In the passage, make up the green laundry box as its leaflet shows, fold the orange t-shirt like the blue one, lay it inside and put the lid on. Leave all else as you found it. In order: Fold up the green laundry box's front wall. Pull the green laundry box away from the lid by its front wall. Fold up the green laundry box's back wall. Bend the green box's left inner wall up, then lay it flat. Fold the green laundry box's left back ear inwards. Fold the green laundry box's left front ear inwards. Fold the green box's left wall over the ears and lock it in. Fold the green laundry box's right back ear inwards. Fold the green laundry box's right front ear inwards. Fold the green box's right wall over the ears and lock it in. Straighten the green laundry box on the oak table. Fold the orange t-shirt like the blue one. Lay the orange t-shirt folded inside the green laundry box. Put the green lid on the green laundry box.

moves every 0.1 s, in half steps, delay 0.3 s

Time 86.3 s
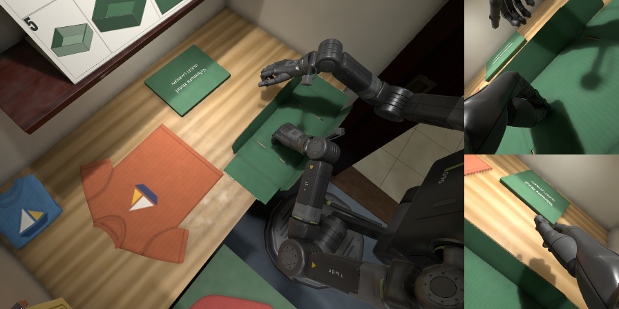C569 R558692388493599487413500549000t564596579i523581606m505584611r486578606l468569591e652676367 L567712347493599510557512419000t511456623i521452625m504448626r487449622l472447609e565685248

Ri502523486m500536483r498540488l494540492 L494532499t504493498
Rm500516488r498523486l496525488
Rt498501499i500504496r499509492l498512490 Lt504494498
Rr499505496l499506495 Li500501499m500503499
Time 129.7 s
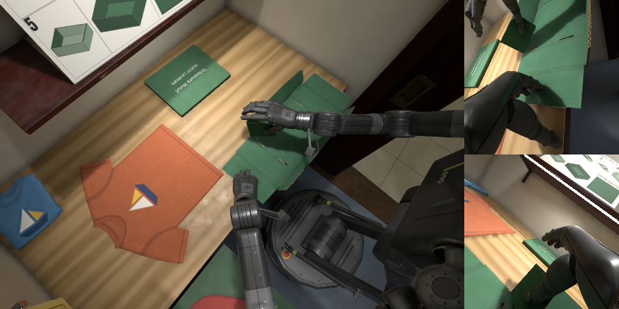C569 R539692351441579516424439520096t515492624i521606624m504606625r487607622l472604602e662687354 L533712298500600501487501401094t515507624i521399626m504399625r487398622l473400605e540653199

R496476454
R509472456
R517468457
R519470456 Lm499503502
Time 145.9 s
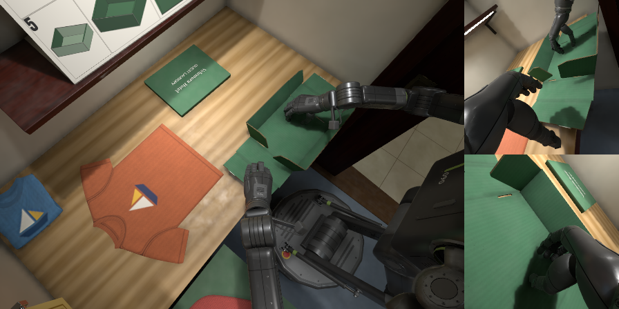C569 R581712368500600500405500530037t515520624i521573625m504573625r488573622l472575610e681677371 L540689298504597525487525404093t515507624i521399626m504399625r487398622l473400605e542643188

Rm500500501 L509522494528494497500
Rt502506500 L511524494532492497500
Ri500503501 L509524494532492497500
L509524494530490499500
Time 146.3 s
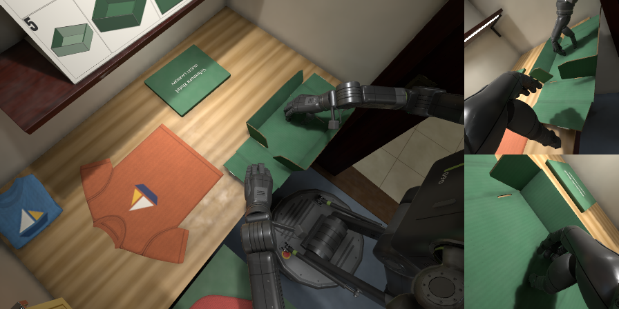C569 R581712368500600500405500530038t515520625i521572625m503573625r488573622l472575610e681677371 L541690298504595532489532406093t515507624i521399626m504399625r487398622l473400605e543642186

Rt502506499m501500500 L504532497530492499500
L497540496530494499500
Rt502507499 L491546493532496499500
L488548492532498499500
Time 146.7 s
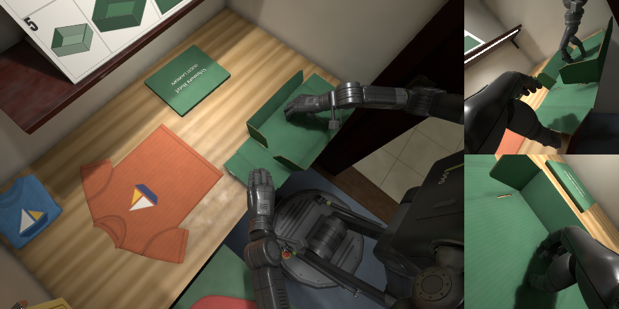C569 R581712368500600500405500530037t515520625i521572626m504573626r488573622l472575610e681677371 L543695297503585552495552415093t515507624i521399626m504399625r487398622l473400605e549644179

Ri499503500 L497538505526498500500
L512520522e541546524
L524506536504500501500e507516515
L527500540502500500500
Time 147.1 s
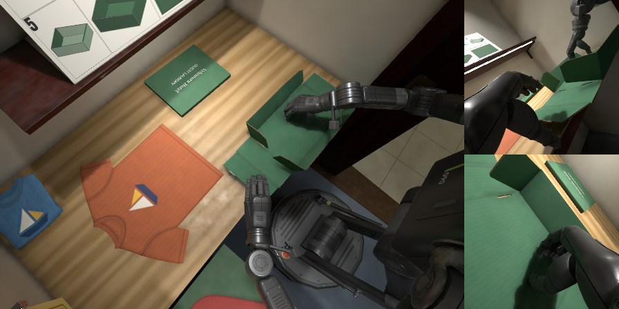C569 R581712368499600500405499530037t515520624i521573626m504573625r488573622l472575610e681677371 L542703296503572570498570428093t515507624i521399626m504399625r487398622l473400605e570667179

L522490535502502500500
Rt503508499m499500500 L513472526500506500500
L502458526498506500500
L499456531496504501500
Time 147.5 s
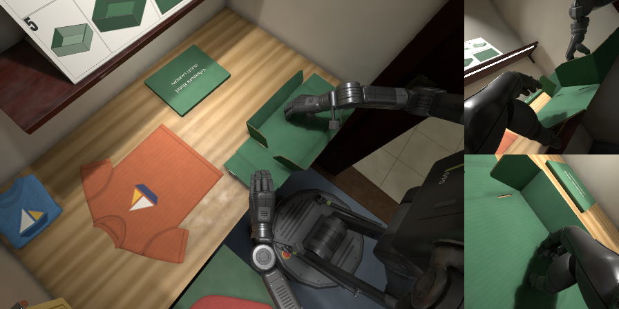C569 R581712368500600500405500530037t515520624i521573625m504573625r488573622l472575610e681677371 L546704302503568573498573432094t515508624i521399626m504399625r487398622l473400605e575674183

L500460538494502499500
L503466542492500499500
L508470547490500500500
L515474550490500502500
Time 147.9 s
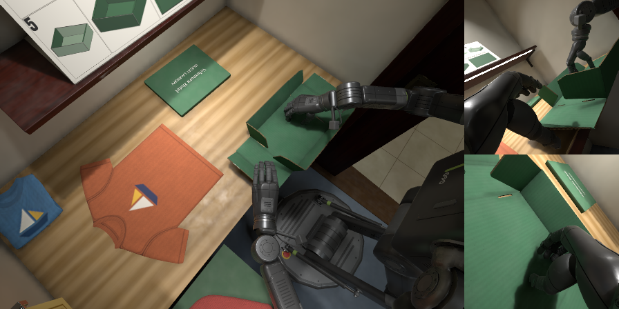C569 R581712368500600500405500530037t515521624i521573625m504573625r488573622l472575610e681677371 L547697307505570572495572431094t515508624i521399626m504399625r487398622l473400605e569671185

Ri500502501m501500501 L518480548492500501500
L519488539494500501500
L518494533494502499500
Ri500502500 L517496530494500499500t500497501
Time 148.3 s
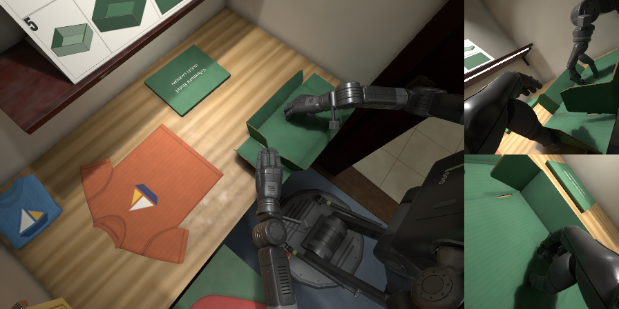C569 R581712368500600500405500530037t515521624i521573625m504573625r488573622l472575610e681677371 L550691315504574567495567426094t515508624i521399626m504399625r487398622l473400605e553662189

Rt503509499 L519502531492500499500
L522508533490500500500
L522512533490500502500t501495501
L517512528492500501500
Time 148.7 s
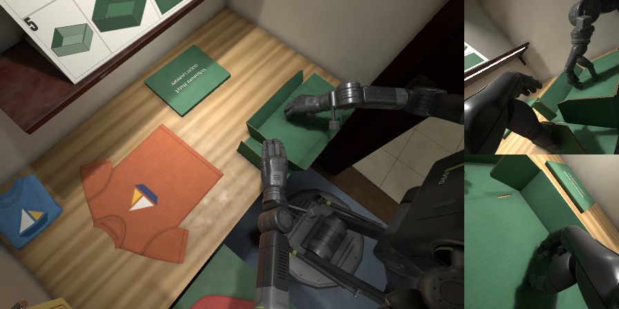C569 R581712368499600500405499530037t515520624i521573625m504572625r488573622l472575610e681677371 L553690321504576564495565424096t514510624i521399626m504399625r487398622l473400605e537646199

Rm500501500 L509508517
Rt503510500 Lt502495501
hold
hold
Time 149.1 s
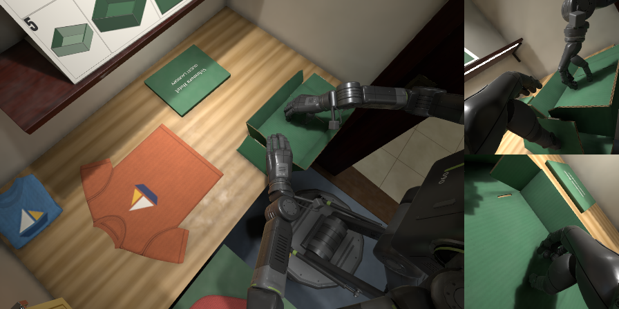C569 R581712368500600500405500530037t515520624i521573625m504572625r488573622l472575610e681677371 L557692326504580560495560420095t514509624i521399626m504399625r487398622l473400605e530639209

Rm499500500 L493494497504498499500i500499500m500499500
R502528502t503509499 L486490488508496499500t502499501i500497500m500497500r500498500l499497499
Ri500500501 L480486479508496499500t502500501
R502526500 L480486477510496498500
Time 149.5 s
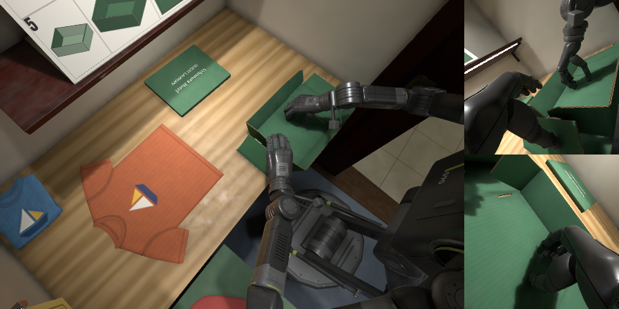C569 R581712368500600499405501530037t515521625i521574625m504573625r488573622l472575610e681677371 L557692326504580560495560420093t514507624i521399626m504399625r487398622l473400605e530639210

L483492474512498498500t502500500
L484500468512498498500
Rt503509498m501500500 L484506466510498500500t502501500
L484506466510498500500
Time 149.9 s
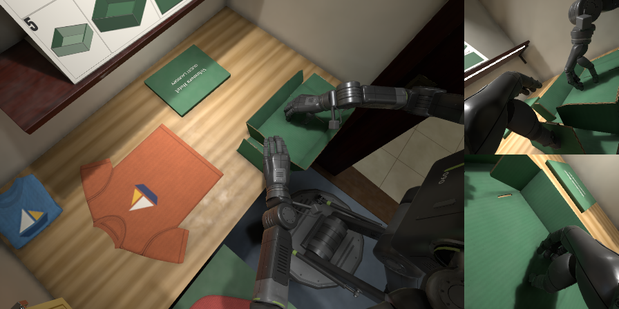C569 R581712368500600500405500530037t515521625i521573626m503573625r488573622l472575610e681677371 L554689322503576565497565424096t515508624i521398625m504396625r487396622l472397603e533641203

L491508469510500500500
Ri500501500 L494510466512500498500t501500500
R506528501t501502500i500502500 L500512465512502498500
Rt501500500 L502514461512500500500
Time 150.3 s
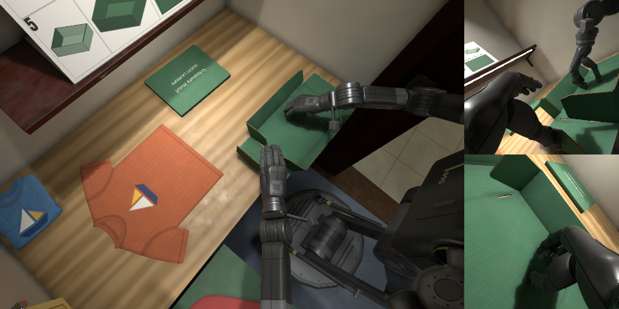C569 R580712368499600500405499530031t517526624i521572626m504573625r488573622l472575610e681677371 L551690315502571570498570429096t516509624i521398625m504396625r487396622l472397603e541647193

Rt500498500i500502500 L508516464512498500500t499503499i500496499m500498500r500497500l500498499
Rt499497501m499499501 L519522468512494500500
Rt499496502i500502501 L528526473512492500500m500498500
Rt499495502i500503501 L532528474512490500500
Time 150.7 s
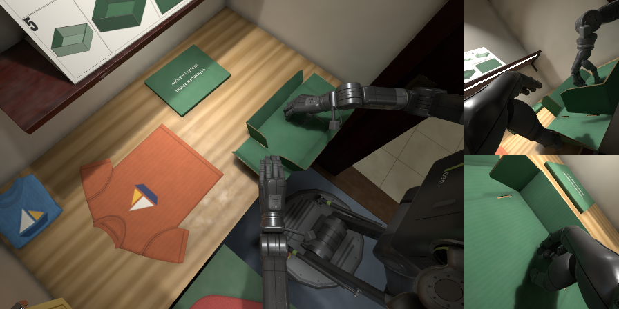C569 R580712368498600500405498530030t517528623i521572625m504573625r488573622l472575610e681677371 L551692307502565576498576435096t516509624i521398625m504396625r487396622l472397603e541643189

R506528501t499494502 L530528487510490498500
Rt498492501m500499500 L527530504508492499500
Rt498491501 L524532520
Rt498490501 L522532525504496501500
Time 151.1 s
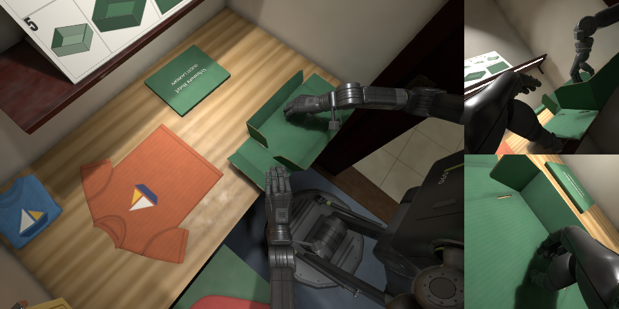C569 R580712368498600500405499530030t517528624i521571625m504573625r488573622l472575610e681677371 L556696301498558582502582442096t516512623i521394624m504394625r487393622l472395602e545645186

Rt497489502i501504501 L524530524504496501500
Rt497488502i501505501m500500501 L524530522504494501500
Rt497487502 L517524519502496500500
Rt496486502 L508512513502498500500
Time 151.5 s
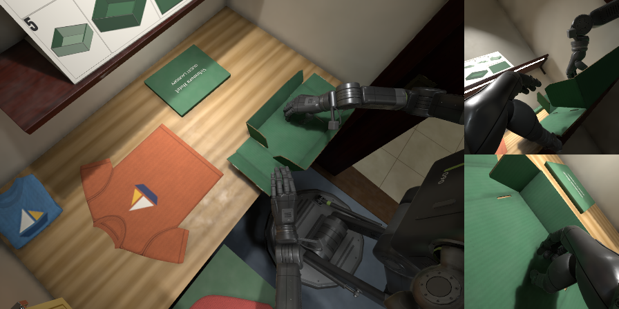C569 R580712368498600500405499530030t517526623i521571625m504572625r488573622l472575610e681677371 L561702304494554584504584446096t516512623i521394624m504394625r487393622l472395602e547653188

Rt496485502i500505501 L503504506
Rt496484502i500505501m500501501
Rt496483502i500505501
Rt495482502
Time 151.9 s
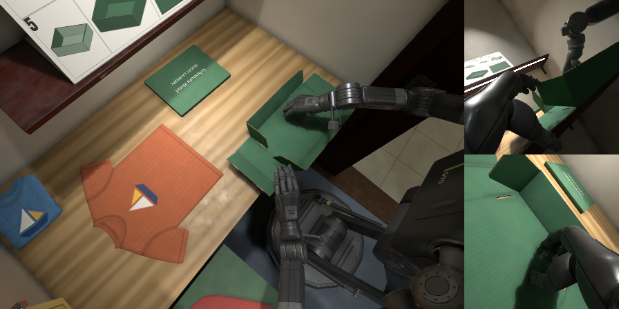C569 R580712368498600500405499530031t516526623i521572625m504571625r488573622l472575610e681677371 L564706307493552585505585448096t516512623i521394624m504394625r487393622l472395602e549660192

Ri500505500m500502500
Rt495480501 L495502509500498500500
Rm500502500 L491506520502494500500
Rt495479500 L491508530502492500500
Rt495478501i500500501 L491508532504492501500
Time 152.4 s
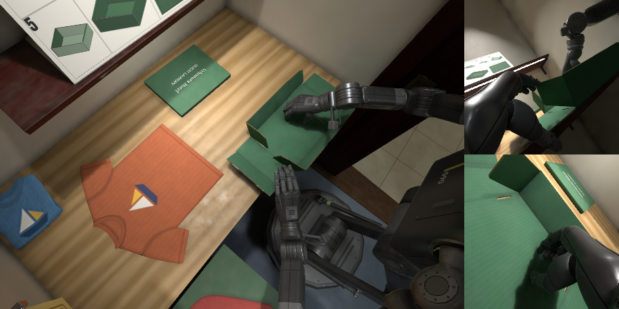C569 R580712368499600500405499530033t516526624i521575626m504572625r488573622l472575610e681677371 L564706306493552585505585448096t516512623i521394624m504394625r487393622l472395602e549660192

Rt495478501 L491506528502494502500
Rt499497501i500498500m500499500 L488504522502496502500e495510519
R512532500t501510498i500494498m500496499 L485500521
Rt501517497i499491498m500495499 L485500519502500502500
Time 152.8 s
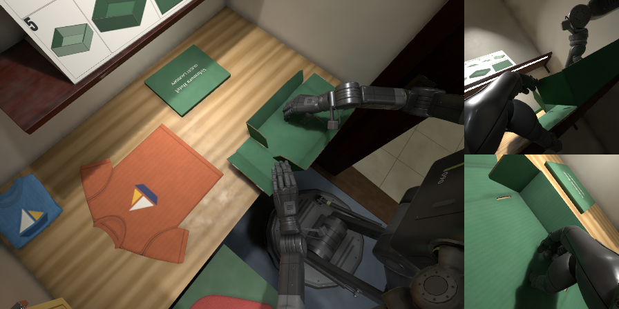C569 R580712368499600500405499530037t515522624i521575626m504573625r488573622l472575610e680677371 L563708311488550586507586450096t516512623i521394624m504394625r487393622l472395602e551664195

Rt501515497 L489496516
R505530503t501512498 L490488514502502500500
Rt501506499i500495500m500501500 L494480511t498497501
Rt500497501i500497501m500503501 L495476507
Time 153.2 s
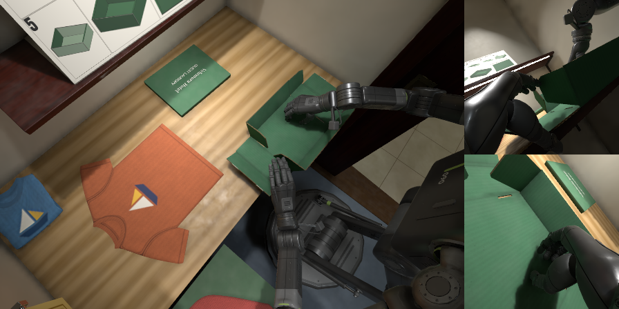C569 R581712368499600500405499530030t515526623i521573625m504569625r488573622l472575610e681678371 L560708314487549586507587451096t516514622i521394624m504394625r487393622l472395602e550665198

Rt499493502i501500501 L497476507500504500500t498495502
Rt499492502i501501501m500503501 L497476507500506500500t498494502
R510530500t499491502i500502501m500503501 L497476509500508502500t497493502
Rt499490502i500503501m500503501 L497476509502508502500t497493502
